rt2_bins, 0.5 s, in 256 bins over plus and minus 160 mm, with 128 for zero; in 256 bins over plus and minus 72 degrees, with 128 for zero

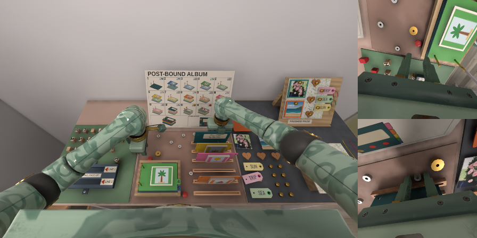R 472 -191 803, -15 0 -99, 1 -100 0, 29. L 364 143 898, -1 1 -100, -100 0 1, 28. Base. Head 0 54. Camera 107 0 1472, 58 0 -81, 0 -100 0

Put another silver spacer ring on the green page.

0 128 128 125 128 128 128 255 172 148 81 128 128 128 190 128 128 128 128 128
